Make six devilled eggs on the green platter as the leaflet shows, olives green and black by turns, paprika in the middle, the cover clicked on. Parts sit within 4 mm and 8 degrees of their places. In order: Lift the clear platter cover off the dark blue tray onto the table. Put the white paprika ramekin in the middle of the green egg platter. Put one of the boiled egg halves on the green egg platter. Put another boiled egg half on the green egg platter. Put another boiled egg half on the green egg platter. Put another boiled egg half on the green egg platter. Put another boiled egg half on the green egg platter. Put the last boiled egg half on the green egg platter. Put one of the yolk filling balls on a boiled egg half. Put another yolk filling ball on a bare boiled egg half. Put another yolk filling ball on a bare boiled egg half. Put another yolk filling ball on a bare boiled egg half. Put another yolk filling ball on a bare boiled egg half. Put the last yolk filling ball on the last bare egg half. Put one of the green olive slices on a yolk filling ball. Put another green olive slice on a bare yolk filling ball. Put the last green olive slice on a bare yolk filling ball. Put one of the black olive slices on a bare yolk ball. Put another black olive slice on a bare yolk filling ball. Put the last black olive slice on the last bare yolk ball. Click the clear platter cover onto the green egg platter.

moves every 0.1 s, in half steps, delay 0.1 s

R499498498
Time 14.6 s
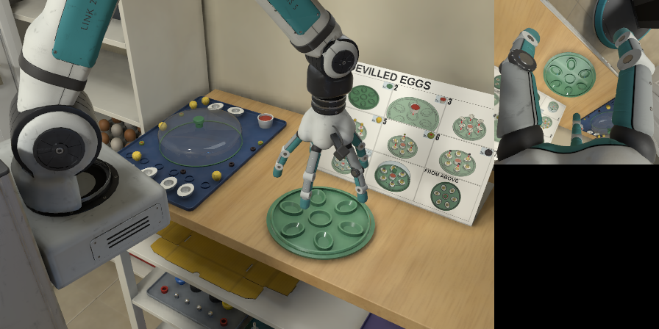C536 R531657452500600500433500574158t500410647i585472647m553573647r447573647l415472647e464521426

B502504504
B507515513
B512529525
B517541535
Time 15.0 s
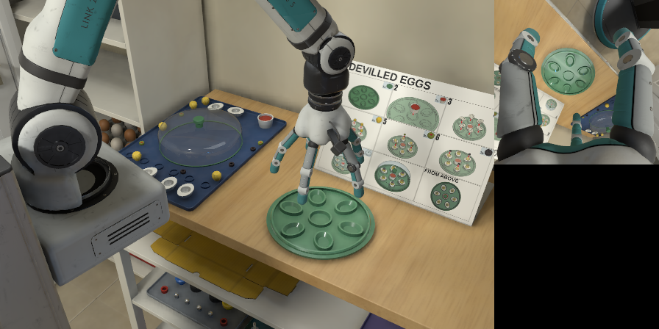C536 R530656456500600500431500573158t500410647i585472647m553573647r447573647l415472647e463521430

B521548543
B522551546
B520549544
B517543537
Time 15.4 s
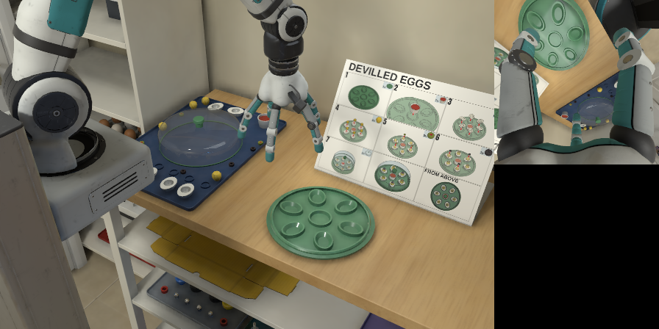C536 R511657496500600500422500563158t500410647i585472647m553573647r447573647l415472647e451521456

B513532528
B508518517
hold
hold
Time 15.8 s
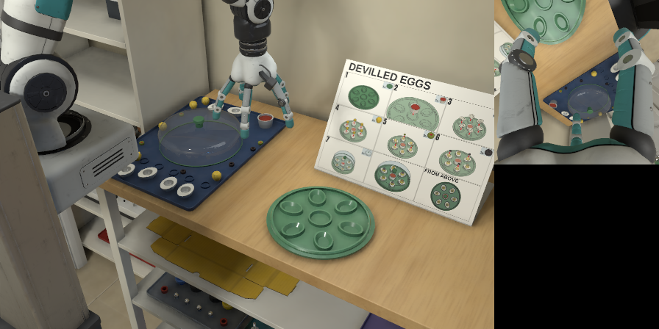C536 R499656514500600499418501557158t500410647i585472647m553573647r447573647l415472647e441521473

hold
hold
hold
hold
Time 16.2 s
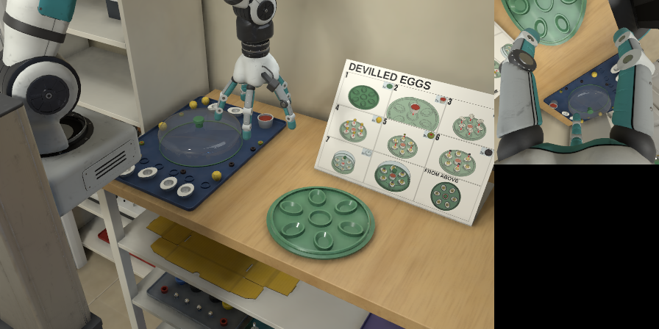C536 R500656513500600500418500557158t500410647i585472647m553573647r447573647l415472647e441521473

hold
hold
R500492500t500501500i499500500m499499500r501499500l501500500
R498488507t500505500i495502500m497496500r503496500l505502500
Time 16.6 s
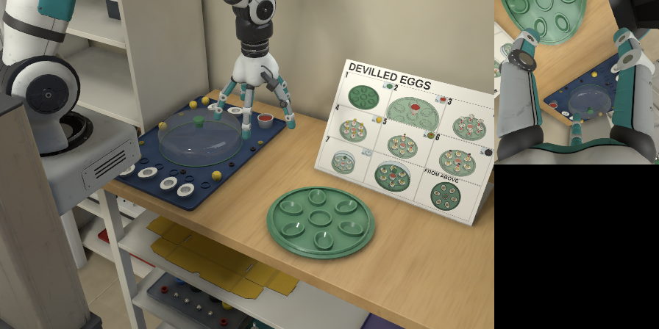C536 R500656513500600500418500557158t500410647i585472647m553573647r447573647l415472647e441521473

R497488515t500508500i492503500m495494500r505494500l508503500
R495494522t500510500i491503500m494492500r506492500l509503500
R494498531t500510500i490503500m494492500r506492500l510503500
R494500536t500508500i490503500m494491500r506491500l510503500
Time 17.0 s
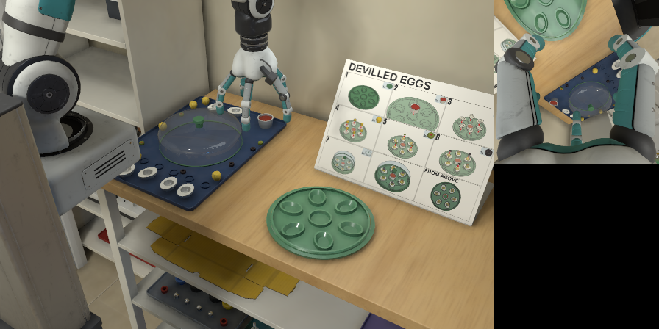C536 R499655518500600500418500557144t500420647i576475647m547565647r453565647l424475647e440521474

R495502538t500506500i490503500m494491500r506491500l510503500
R493506539t500505500i490503500m494491500r506491500l510503500
R493510539t500506500i490503500m494491500r506491500l510503500
R494514536t500507500i490503500m494491500r506491500l510503500
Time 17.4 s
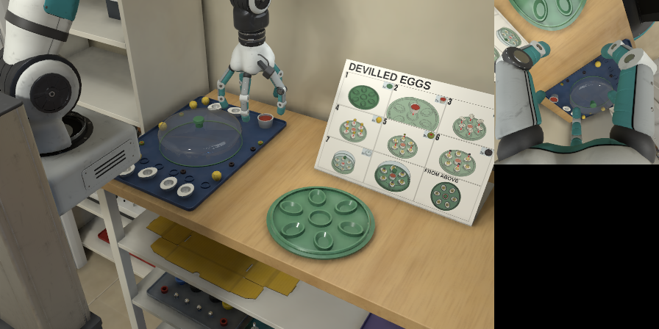C536 R498656527500600499418500557121t500428647i564479647m540554647r460554647l436479647e441523478

R495518535t500508500i489504500m493491500r507491500l510504500
R495520535t500508500i489504500m493491500r507491500l511504500
R495522532t500508500i489504500m493491500r507491500l511504500
R494526528t500508500i489503500m493491500r507491500l511503500
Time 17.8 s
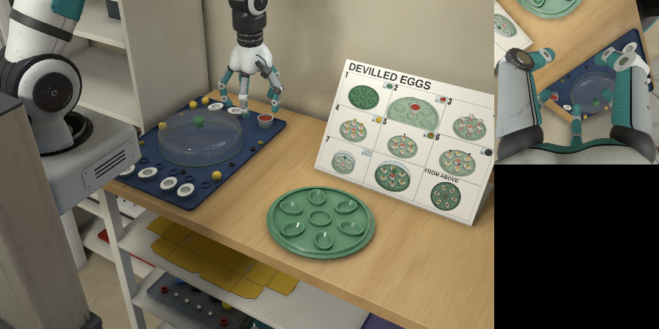C536 R498660535500600499418500557098t500438647i552483647m532544647r468544647l448483647e444527484

R496530527t500508500i489503500m493490500r507490500l511503500
R496532524t500509500i489504500m493491500r507491500l511504500
R497532521t500510500i494502500m497495500r503495500l506502500
R497534518t500511500i495502500m497496500r503496500l505502500
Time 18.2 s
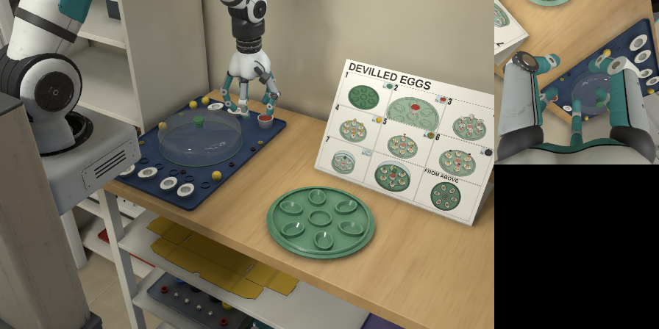C536 R497667541500600499418500557073t500448647i539487647m524533647r476533647l460487647e447531490

R496538517502498499500t500511500
R497538515t500503499i494502498m496495498r504495498l506502498
R497538513t500509497i486505495m491488495r509488495l515505495
R499538508t500503500i501500500m500501500r500501500l500499500
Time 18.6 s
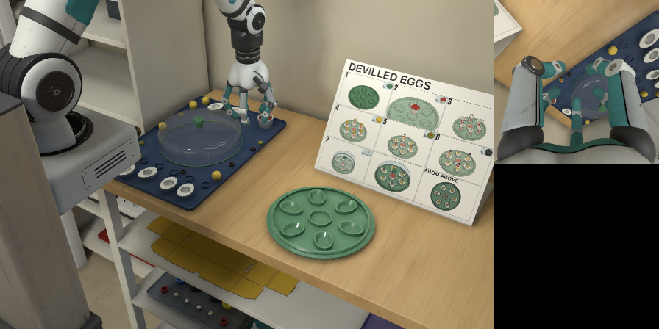C536 R496676545500600500417500556060t500458647i534489646m521529646r479529646l465489646e449536495

R498540507t500505499i497501499m498498499r502498499l503501499
R498540507t500500501i507497502m505506502r495506502l492497502
R499540506
R499540506t500499501
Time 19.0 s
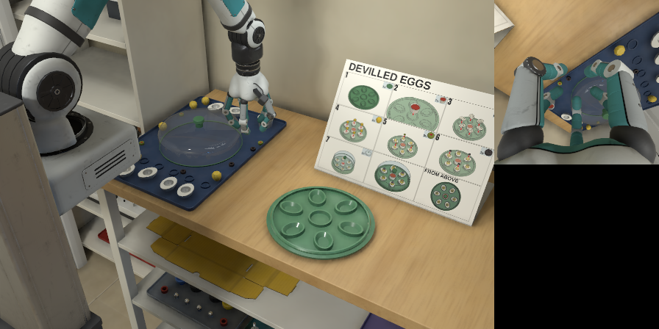C536 R496685548500600500417500556054t500463646i533489645m520528645r480528645l467489645e452542500

R498540504
R498540501
R500538500
R500536500
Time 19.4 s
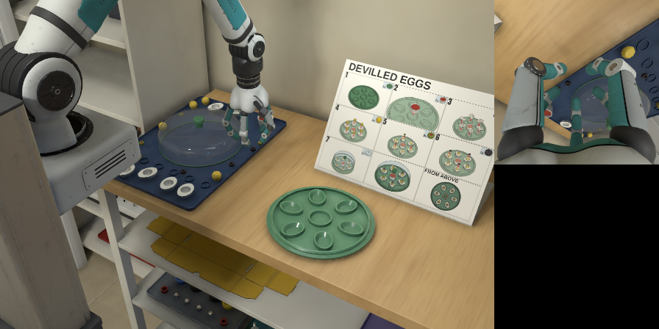C536 R496694549500600500417500556059t500462647i535488646m522530646r478530646l464488646e455548504

R499530498
R499524498
R500518497
R500514497
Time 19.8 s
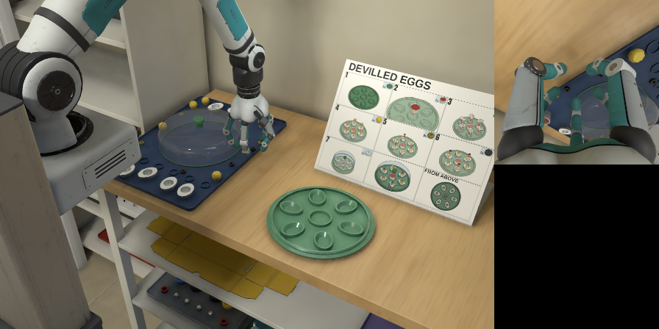C536 R496701549500600500417500556059t500462647i535488646m522530646r478530646l464488646e457553506

hold
hold
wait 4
R499496496
hold
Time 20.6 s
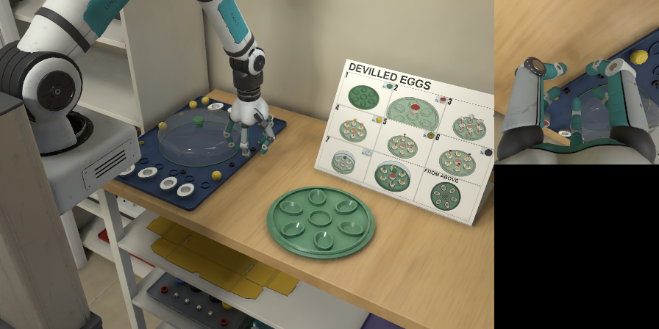C536 R496702549500600500417500556059t500462647i535488646m522530646r478530646l464488646e458554507

hold
hold
R499524498
R499548498
R500550497
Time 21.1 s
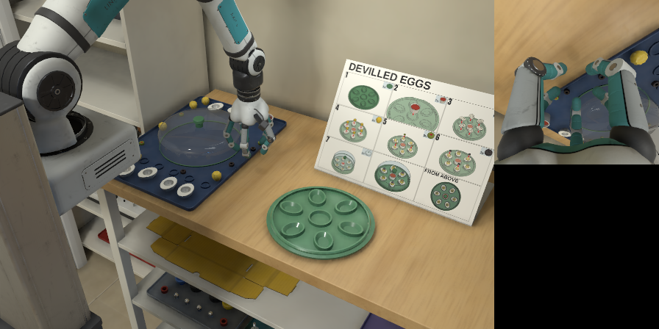C536 R496704549500600500417500556059t500462647i535488646m522530646r478530646l464488646e459556507

R503536497
R510520490
R519504485
R522498482
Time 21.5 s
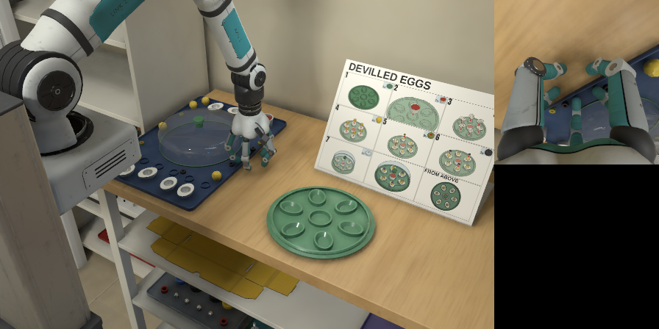C536 R497713548500600500417500556059t500462647i535488646m522530646r478530646l464488646e461562509

R526498481m500499500r500499500
R528500480m500496500r500496500
R528500480m500494499r500494499
R525500480m500493499
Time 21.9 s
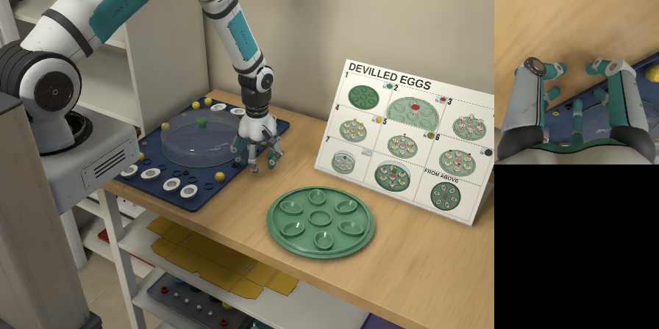C536 R501712546500600500417500556065t500462647i535488646m523535647r478535647l464488646e464563507

R522498482500500500500m500492499r500493499
R512490490m500492499r500493499
R503480495r500493499
R497472500m499494499
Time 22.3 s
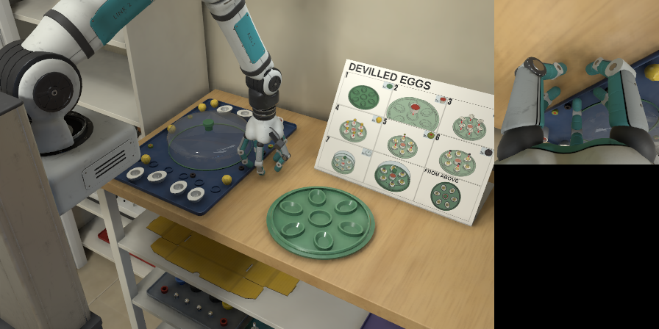C536 R505712542500600500417500556062t500462647i535488646m523533647r477533647l464488646e466563505

R496472501
R496482501m499501500r501502500
Rm500504501r500503501
R499498498r500504501
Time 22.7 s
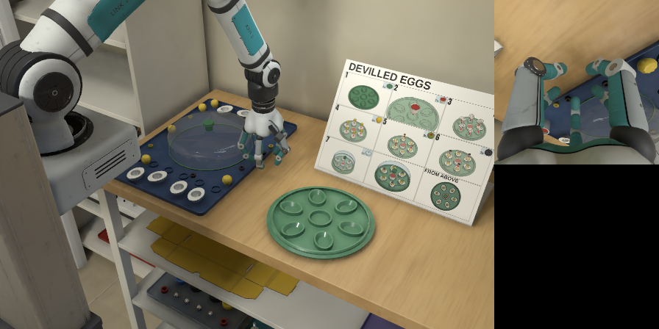C536 R505707543500600500417500556056t500462647i535488646m522527646r477527646l464488646e464559504

hold
R499494498t500502500i499501501m498498500r502499500l501500501
R499474498t500505500i496502501m496495500r503496500l504501501
R496450501t500505500i496502500l504502500
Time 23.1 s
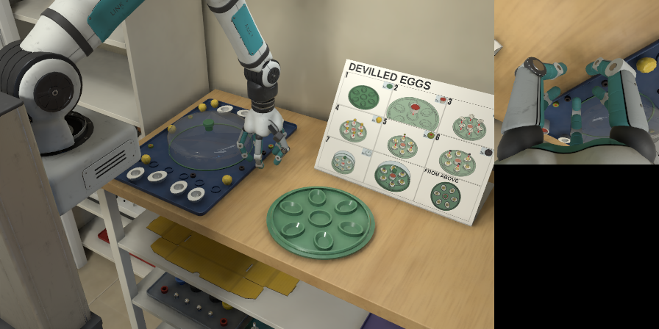C536 R504707543500600500417500556059t500462647i536488646m522530647r478530647l464488646e464559504

R485426507t500505500i495502500r503496500l505502500
R474414516t500503499i495501498m497496498r503496498l505502498
R459416526t500508497i488504496m493490495r507490496l512504496
R447426536t500501500i499500500m500499500r500499500l501500500
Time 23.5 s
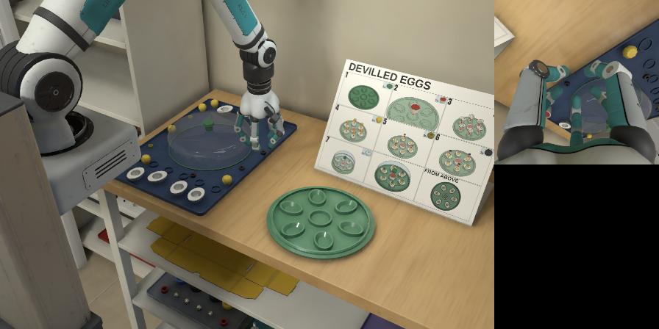C536 R501693545500600500417500556047t500468647i531490647m518525647r481526647l469490647e458548501

R436442545t500503499i496501499m498497499r502497499l504501499
R427456550t500497502i505498502m504505503r497504502l496499502
R424468552t500498501i503499501
R424476555
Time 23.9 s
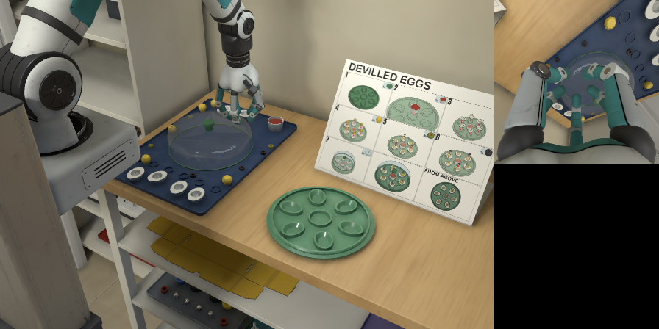C536 R488680555500600500417500556039t500471645i526491645m516521645r484522645l473491645e447540501

R421486555
R424494552
R441504541
R461512525
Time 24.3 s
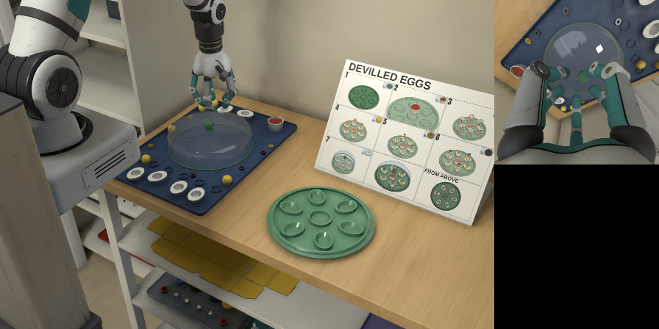C536 R471676567501600500417501556045t500469646i529491646m518525647r482524646l471491646e438539506

R482510510
R496502501
hold
hold
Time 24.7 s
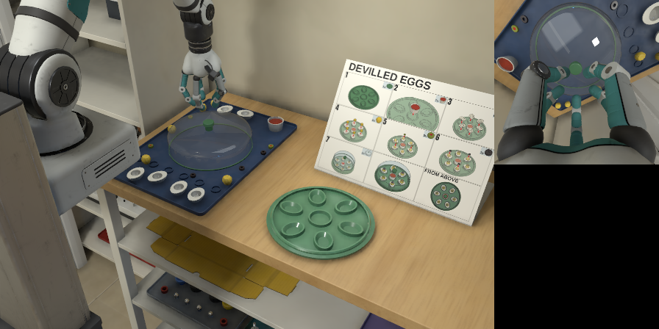C536 R466678571500600500417500556045t500469646i529490646m518525647r482525646l471491646e436540509

R502518499
R502542499
R503562497
R503568497
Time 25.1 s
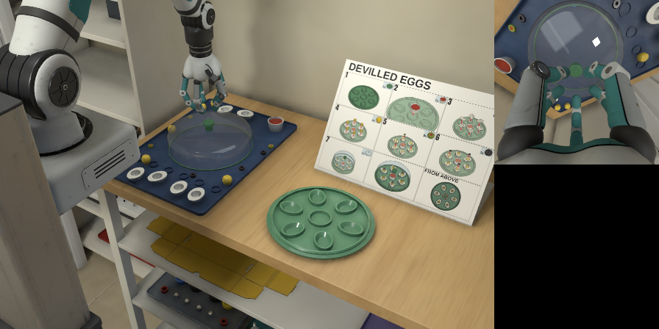C536 R466683571500600500417500556045t500469646i529490646m518525647r482525646l471491646e437543511

R502556499
R500534497
R499514496
R499504496
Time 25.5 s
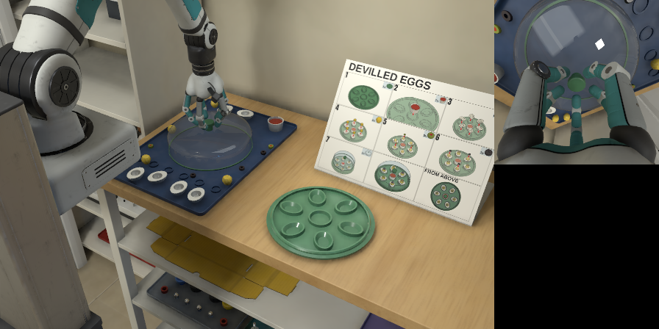C536 R466695572500600500417500556045t500469646i529490646m518525647r482525646l471491646e439550516

hold
Rt500502500i499500500m498498499r501499500l501500500
Rt500505500i496501500m496495499r503497500l504501500
hold
